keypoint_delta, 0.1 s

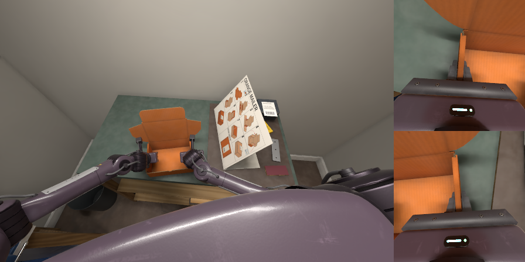R -30 754 361, -7 86 51, 99 1 12, 10. L -250 754 348, -7 86 51, 99 0 13, 10. Base. Head -16 56. Camera 783, 0 83 56, 100 0 0

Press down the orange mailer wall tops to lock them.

R502516498502497504493497503 L502516498493498503502497504 B500500500
